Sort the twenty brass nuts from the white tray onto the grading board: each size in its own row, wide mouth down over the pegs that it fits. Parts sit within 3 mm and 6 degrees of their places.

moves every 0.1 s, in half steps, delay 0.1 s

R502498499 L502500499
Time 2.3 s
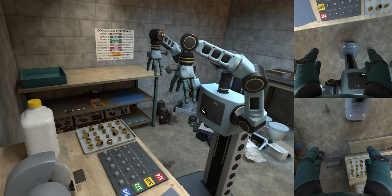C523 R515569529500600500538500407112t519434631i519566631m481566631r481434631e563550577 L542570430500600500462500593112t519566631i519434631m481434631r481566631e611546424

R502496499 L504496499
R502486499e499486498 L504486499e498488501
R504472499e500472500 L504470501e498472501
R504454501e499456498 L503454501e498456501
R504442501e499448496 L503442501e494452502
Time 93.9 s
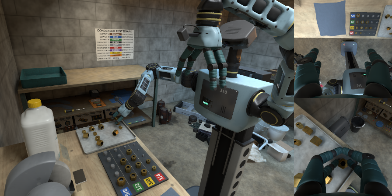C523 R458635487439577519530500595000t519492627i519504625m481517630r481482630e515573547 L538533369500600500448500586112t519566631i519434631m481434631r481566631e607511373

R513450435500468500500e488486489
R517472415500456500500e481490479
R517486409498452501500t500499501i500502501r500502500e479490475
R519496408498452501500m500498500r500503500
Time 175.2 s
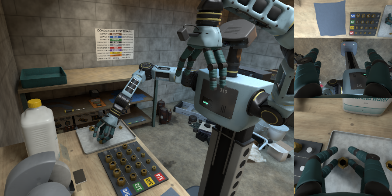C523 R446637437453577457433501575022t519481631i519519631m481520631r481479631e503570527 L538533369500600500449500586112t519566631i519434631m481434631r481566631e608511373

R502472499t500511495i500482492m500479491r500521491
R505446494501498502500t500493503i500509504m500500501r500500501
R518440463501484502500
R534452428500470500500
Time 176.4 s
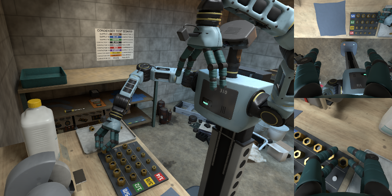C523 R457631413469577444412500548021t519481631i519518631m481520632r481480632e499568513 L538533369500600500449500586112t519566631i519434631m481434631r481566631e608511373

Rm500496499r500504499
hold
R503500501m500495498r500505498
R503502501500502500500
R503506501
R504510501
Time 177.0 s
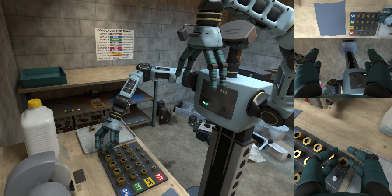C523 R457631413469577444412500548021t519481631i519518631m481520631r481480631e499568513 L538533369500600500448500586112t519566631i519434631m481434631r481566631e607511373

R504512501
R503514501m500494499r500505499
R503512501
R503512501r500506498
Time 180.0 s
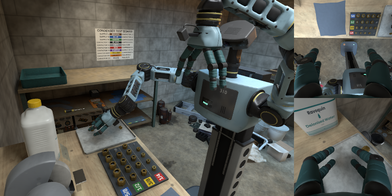C523 R438628447424564507509500600040t519472631i519528631m481528631r481472631e499569513 L538533369500600500449500586112t519566631i519434631m481434631r481566631e607511373

R475500552506558519500
R474500550508558518500
R476500550510558518500
R474502550511558515500
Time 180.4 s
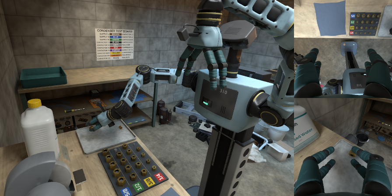C523 R432628457424555535542500591040t519472631i519528631m481528631r481472631e498572504 L538533369500600500449500586112t519566631i519434631m481434631r481566631e607511373

R477506547511554515500
R480510542510546512500
R487516531509536510500
R491520519506524506500
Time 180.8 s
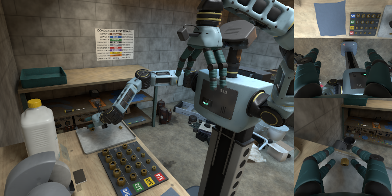C523 R428629465435547560568500574040t519472631i519528631m481528631r481472631e499576494 L538533369500600500449500586112t519566631i519434631m481434631r481566631e607511373

R497518511
hold
hold
R503500501
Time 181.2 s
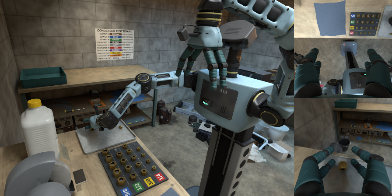C523 R427631467439544566573500568040t519472631i519528631m481528631r481472631e499578491 L538533369500600500449500586112t519566631i519434631m481434631r481566631e607511373

hold
hold
R504522499t500505500i500495500m500495500r500505500
R503542497
R503540497i500495500r500505500
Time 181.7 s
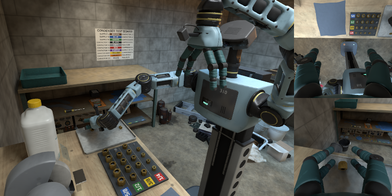C523 R427633467439544566573500568036t519474631i519527631m481526631r481474631e500580490 L538533369500600500448500586112t519566631i519434631m481434631r481566631e607511373

R503522497500500500500t500504500i500495500m500496500r500505500
Rt500504500i500495500m500496500r500505500
Rt500504500i500495500m500496500r500505500
Rt500504500i500495500m500496500r500505500
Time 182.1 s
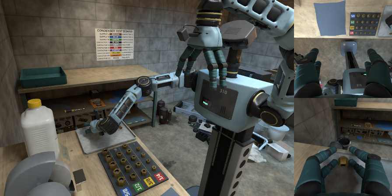C523 R427638466439544566573500568025t519479631i519521631m481521631r481479631e500582488 L538533369500600500449500586112t519566631i519434631m481434631r481566631e607511373

Rt500504500i500495500m500501500r500500499
Rt500504500i500495500m500501500r500500499
Rt500504500i500495500
Rt500504500i500495500
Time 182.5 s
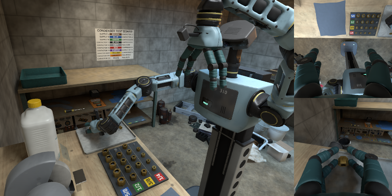C523 R427638466439544566573500568015t519484631i519515631m481522631r481479631e500582489 L538533369500600500448500586112t519566631i519434631m481434631r481566631e607511373

Rt500504500i500495500r500499500
Rt500504500i500495500
Rt500504500i500495500
Rt500504500i500495500
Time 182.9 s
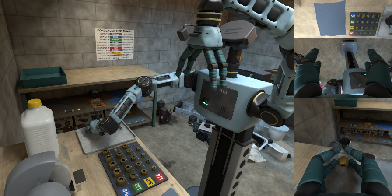C523 R427638466439544566573500568005t519489631i519510631m481522631r481478631e500582489 L538533369500600500449500586112t519566631i519434631m481434631r481566631e607511373

Rt500504500i500495500
Rt500504500
Ri500499500m500499500
Rt500503498i500494497m500493498r500506499
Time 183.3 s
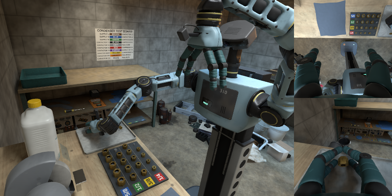C523 R427638466439544566573500568000t519492631i519506632m481522631r481478631e500582489 L538533369500600500449500586112t519566631i519434631m481434631r481566631e607511373

R504496501t500503500i500498499m500495500r500504500
R510486497497496499500m500499500r500504500
R519478488494490495500t500503499i500495498m500496499r500503499
R538478473491480490500i500493497m500495498r500504498
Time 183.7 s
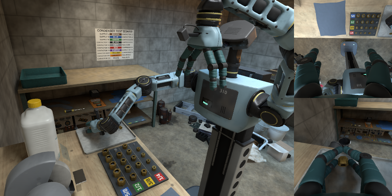C523 R428636466438545564572500570000t519494632i519507632m481521631r481480631e500580491 L538533369500600500449500586112t519566631i519434631m481434631r481566631e607511373

R557486461486468483500i500493497
R572492450483460478500r500504499
R580496441481454474500
R583498438483452472500
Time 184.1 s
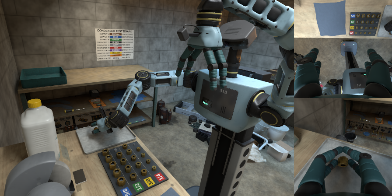C523 R437635459432556548558500582000t519493631i519506631m481520631r481479631e498576498 L538533369500600500448500586112t519566631i519434631m481434631r481566631e607511373

R584498435485450471500
R584498434488450468500i500495498e500482527
R578500435489452466500e500482521
R556502451489460459500t500502499
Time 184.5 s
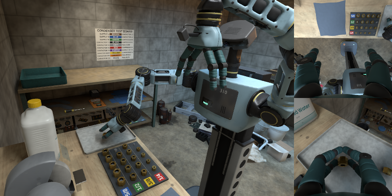C523 R453635445434572519528499596000t519493631i519506631m481520631r481479631e498572507 L538533369500600500448500586112t519566631i519434631m481434631r481566631e607511373

R530504469489468453500
R504504486491476446500
R490506495492478442500
R485506499493480439500
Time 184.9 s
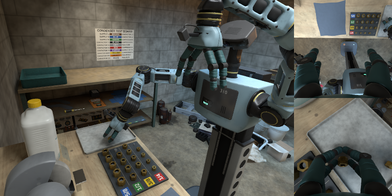C523 R456637441456590506511498599000t519493631i519506631m481520631r481479631e499571510 L538533369500600500449500586112t519566631i519434631m481434631r481566631e607511373

R483506499494482441500i500496498
R487506498494484449500
R491506497497486457500
R495502497497490471500
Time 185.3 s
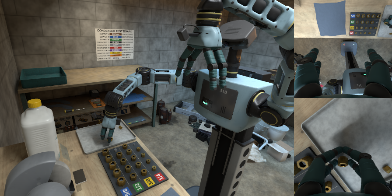C523 R454638441484599501501499600000t519493631i519506631m481520631r481479631e498572508 L538533369500600500449500586112t519566631i519434631m481434631r481566631e607511373

R499500498498494482500
hold
hold
Rt500502499
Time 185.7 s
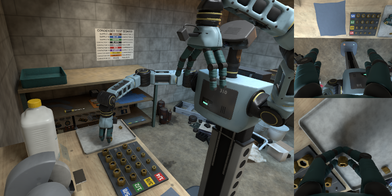C523 R454639440496600500498500600000t519493631i519506631m481520631r481479631e498574504 L538533369500600500449500586112t519566631i519434631m481434631r481566631e607511373

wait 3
R503496501t500497499i500502499m500498499r500502499
R503494501t500487500i500513500m500503500r500498500
R503490501501500502500t500481500i500521500m500506500r500495500
R502476499500496506500t500483500i500520500m500506500r500495500
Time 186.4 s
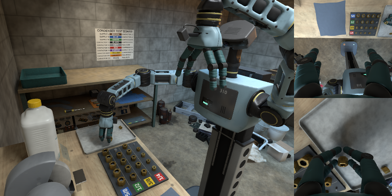C523 R454638440495600500498500600016t519482631i519514631m481522631r481478631e498573504 L538533369500600500449500586112t519566631i519434631m481434631r481566631e607511373

R502462499500488515500t500490500i500513500
R503462497496476528500
R505474496494466542500i500502500
R508486498490460549500
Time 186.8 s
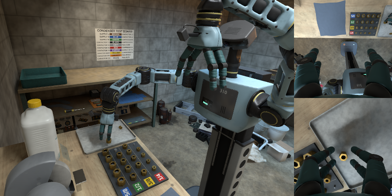C523 R454633440481598497486500599038t519473631i519527631m481526631r481474631e499571510 L538533369500600500449500586112t519566631i519434631m481434631r481566631e607511373

R508490498489458550500t500501500i500499500
R506494500486460548500
R506496500483460545500
R507500502483466539500
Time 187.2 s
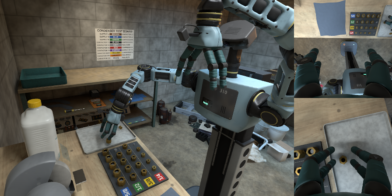C523 R454631439455588482462500593037t519473631i519526631m481526631r481474631e501571521 L538533369500600500448500586112t519566631i519434631m481434631r481566631e607511373

R507502502483470533500
R506506500488480523500
R506510500492486513500
hold
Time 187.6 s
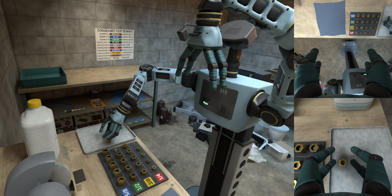C523 R454632439446578468449500586036t519474631i519526631m481526631r481474631e504573529 L538533370500600500448500586112t519566631i519434631m481434631r481566631e607511373

hold
hold
hold
R503518501t500504500i500495500m500496500r500505500
R503532501501502502500
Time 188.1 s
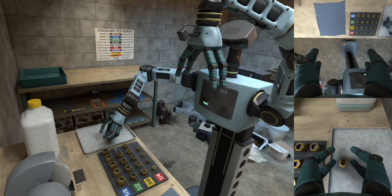C523 R454633439446577467448500585035t519474631i519525631m481526631r481474631e504574529 L538533369500600500449500586112t519566631i519434631m481434631r481566631e607511373

R504532501t500504500
Rt500504500i500495500m500496500r500505500
Rt500504500i500496500m500496500r500505500
Rt500504500i500496500
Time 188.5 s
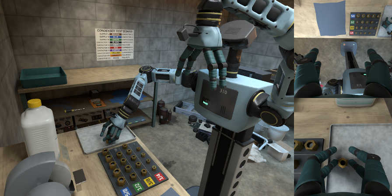C523 R454637439445577467449500586025t519479631i519520631m481522631r481479631e504575529 L538533369500600500449500586112t519566631i519434631m481434631r481566631e607511373

Rt500501500i500499500m500499500r500501500
R500494500t500504499i500492498m500492498r500508498
R500472500t500510496i500483493m500483494r500517493
R503448497500498500500t500514494i500477489m500477490r500524489e499474504
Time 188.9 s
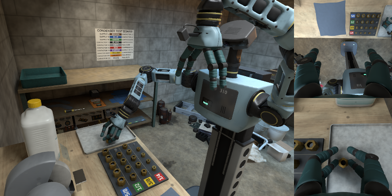C523 R454637439445577467449500586017t519483630i519516630m481519631r481482631e504575529 L538533369500600500448500586112t519566631i519434631m481434631r481566631e607511373

R515442481500486500500t500510496i500484493m500480492r500521491e501476502
R526452464500472500500t500493504i500512505m500499501r500499501e497480497
R536474449500460500500
R539488444500454500500r500499501
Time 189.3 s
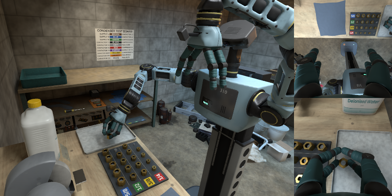C523 R458628434450577460438500578008t519486630i519510629m481519631r481482631e504571529 L538533370500600500448500586112t519566631i519434631m481434631r481566631e607511373

R540496441500454500500t500497501
R540500441500454500500m500497500
R538506448497458499500
R532512456497464499500m500497499r500502499
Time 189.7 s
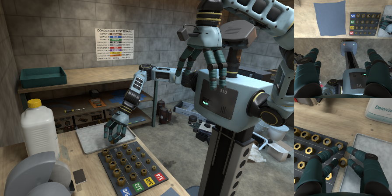C523 R464628424462577448419500559018t519483631i519517631m481519632r481481632e502571525 L538533369500600500449500586112t519566631i519434631m481434631r481566631e607511373

R522518470498474501500m500497499
R515520483500484500500m500497499r500503499
R508516493500492500500m500497499
Rr500504499
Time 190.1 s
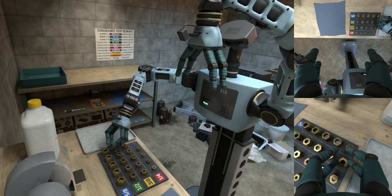C523 R467631419469577444413500549018t519483631i519517631m481518632r481481632e502572523 L538533369500600500449500586112t519566631i519434631m481434631r481566631e607511373

Rm500496499
hold
Rr500505499
Rm500496498
R502500499r500505498
R502502499500502500500r500505498
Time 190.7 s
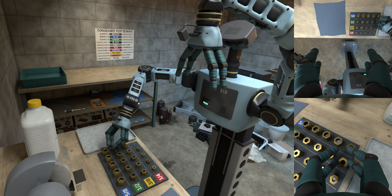C523 R467632419470577444412500548018t519483631i519517631m481518631r481481632e502573523 L538533369500600500448500586112t519566631i519434631m481434631r481566631e607511373

R502506499
R503510501r500505498
R503512501
R503514501m500495499r500506499
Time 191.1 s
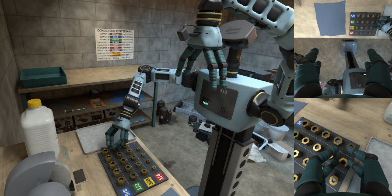C523 R467633419469577444413500549018t519483631i519517631m481519631r481482631e501574523 L538533369500600500449500586112t519566631i519434631m481434631r481566631e607511373

R503514501
R503512501
Rm500494498
Rr500506498
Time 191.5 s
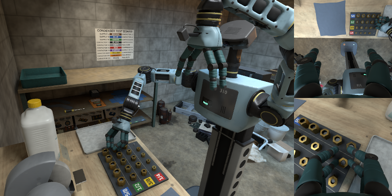C523 R467636419469577444413500549018t519483631i519517631m481519631r481482631e501574523 L538533369500600500449500586112t519566631i519434631m481434631r481566631e607511373

hold
Rm500494498
R502500499
Rt500493500i500508500m500501499r500498498
R502498499m500502499r500497498
R502490499m500503499r500496498
R502468499i500503500m500503500r500496500
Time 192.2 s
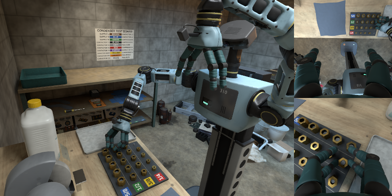C523 R467636419469577444413500549029t519477631i519523631m481520630r481480630e501574522 L538533369500600500449500586112t519566631i519434631m481434631r481566631e607511373

R502452508502496499500t500499500m500504501r500496501e501474508
R501454529510482497500
R500470552518468492500r500498501
R499486570526456490500
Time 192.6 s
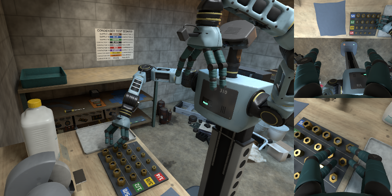C523 R467630421471578444411500546032t519476631i519524631m481523631r481477630e502571524 L538533369500600500449500586112t519566631i519434631m481434631r481566631e607511373

R500494580528450489500m500501500
R503500583531446492500
R504502587534444494500
R506502591537442497500
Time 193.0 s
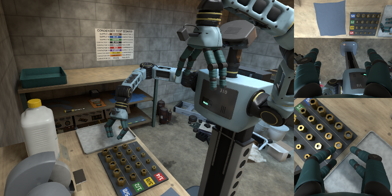C523 R467629434490587452402500520033t519476631i519524631m481524631r481476631e504569530 L538533370500600500449500586112t519566631i519434631m481434631r481566631e607511373

R507502596539440498500
R507502601540438502500
R508504604540438506500
R509510602538438509500
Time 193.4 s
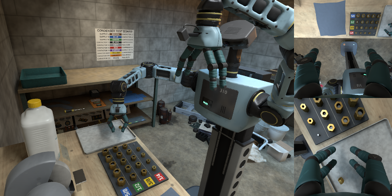C523 R468630453505596474402500480033t519476631i519524631m481524631r481476631e506568533 L538533369500600500448500586112t519566631i519434631m481434631r481566631e607511373

R510518591533446511500
R507530567526460509500
R505534542517474507500
R505526522
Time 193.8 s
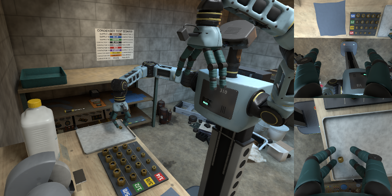C523 R469633468504600493412500452033t519476631i519524631m481524631r481476631e508569537 L538533370500600500448500586112t519566631i519434631m481434631r481566631e607511373

hold
hold
hold
hold
hold
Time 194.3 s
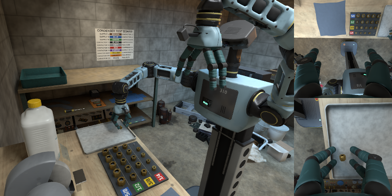C523 R470636470503600495414500449033t519476631i519524631m481524631r481476631e508569537 L538533370500600500449500586112t519566631i519434631m481434631r481566631e607511373

hold
R501500497
hold
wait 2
R505518496t500505500i500495500m500495500r500504500
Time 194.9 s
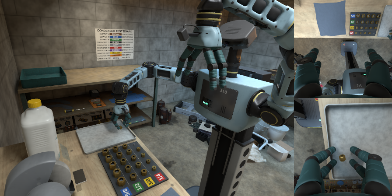C523 R470636469503600495414500449033t519476631i519524631m481524631r481476631e508569537 L538533370500600500449500586112t519566631i519434631m481434631r481566631e607511373

R507538496
R505536496t500505500i500495500m500495500r500504500
R504520499t500505500i500495500m500495500r500504500
Rt500505500i500495500m500495500r500504500
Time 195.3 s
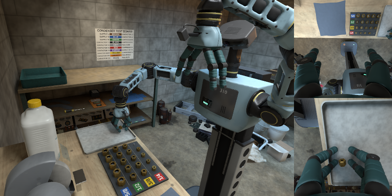C523 R470641469503600495414500449022t519481631i519519631m481519631r481480631e507571536 L538533369500600500448500586112t519566631i519434631m481434631r481566631e607511373

Rt500505500i500495500m500495500r500504500
Rt500505500i500495500m500495500r500504500
Rt500505500i500495500m500495500r500504500
Rt500505500i500495500m500499500r500499500
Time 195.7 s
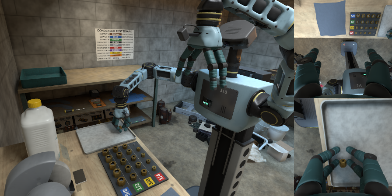C523 R470641469503600495414500449010t519487631i519514631m481517632r481483631e507571536 L538533370500600500448500586112t519566631i519434631m481434631r481566631e607511373

Rt500505500i500495500r500499500
Rt500505500i500495500
Rt500505500i500495500
Rt500504500i500495500
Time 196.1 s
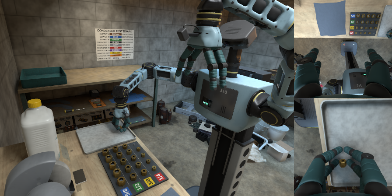C523 R470641469503600495414500449000t519493631i519508631m481517632r481482631e507571536 L538533369500600500448500586112t519566631i519434631m481434631r481566631e607511373

Rt500502499i500497499m500495499r500504499
Rt500505497i500491496m500489496r500510497
Rt500502498i500496497m500493498r500506498
hold
R501496497i500497498
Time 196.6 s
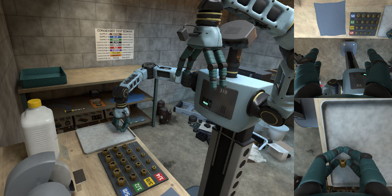C523 R470641469503600495414500449000t519494631i519507631m481515631r481483631e507571536 L538533369500600500448500586112t519566631i519434631m481434631r481566631e607511373

R498486494500508500500e497490490
R489476487500518500500
R477476474500540500500
R464484459500562500500
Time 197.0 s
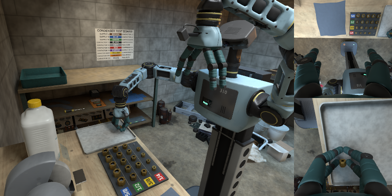C523 R469639468503600495411500455000t519494631i519507630m481515631r481483631e506569534 L538533370500600500449500586112t519566631i519434631m481434631r481566631e607511373

R454492447500580500500
R446496444501588502500
R447498445501592502500
R448498447497594503500
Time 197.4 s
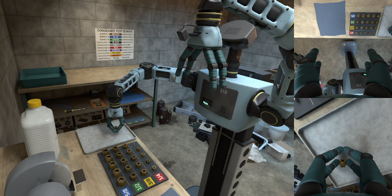C523 R460638459501600495400501500000t519494631i519507630m481515631r481483631e501569523 L538533369500600500449500586112t519566631i519434631m481434631r481566631e607511373

R451496452489590506500e487498452
R453494458482586510500
R456494461480580515500
R459494465478578517500
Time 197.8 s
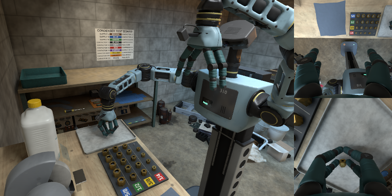C523 R451638451495599490414501551000t519494631i519507630m481515631r481483631e500569516 L538533369500600500449500586112t519566631i519434631m481434631r481566631e608511373

R464494465481576521500
R466494467484574522500
R468496466486572523500
R471496467488568523500
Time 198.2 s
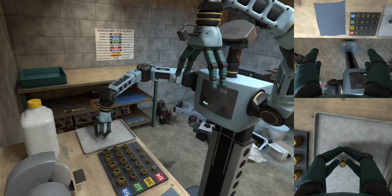C523 R444637445478597486445500584000t519494631i519507630m481515631r481483631e499569514 L538533370500600500448500586112t519566631i519434631m481434631r481566631e608511373

R473496467491566524500
R473494469493564523500
R478496469495562525500e495496437
R483496472498558528500e499494437
